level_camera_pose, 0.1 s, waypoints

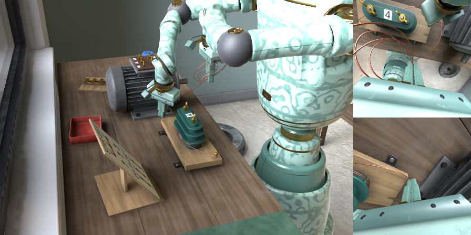R -51 667 1206, -6 97 22, -87 -16 47, 0. L 118 517 1185, 0 100 0, -29 0 96, 2. Base. Camera 716, 0 49 87, 100 0 0
R487667551494597522413484547000 L529629546500600500471500596002 B500500500

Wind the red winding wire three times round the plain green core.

R491667553493597523413483545000 L532629545500600500472500596002
